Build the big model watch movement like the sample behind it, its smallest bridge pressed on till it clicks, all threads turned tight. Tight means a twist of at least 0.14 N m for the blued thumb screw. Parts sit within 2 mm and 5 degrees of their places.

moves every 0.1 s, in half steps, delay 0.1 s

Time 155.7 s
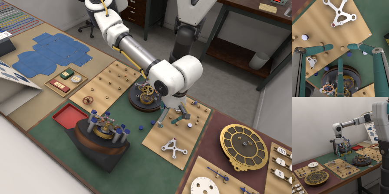C552 R534651334499600501401499512045t500471700i525514700m475515700e471566394

R534530406497448500500
R525522431497460500500
R515512461497476500500
hold
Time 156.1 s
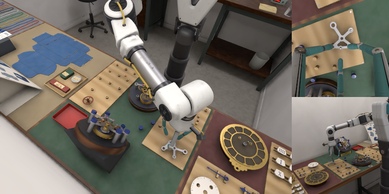C552 R540656317500600501402500482046t500471700i525515700m475515700e487566386

R504500495
hold
hold
hold
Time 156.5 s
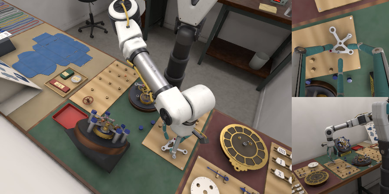C552 R540656315500600500403500477046t500471700i525515700m475515700e489566386

R503508500
R503518500
R503526500
R503528500
R503524500
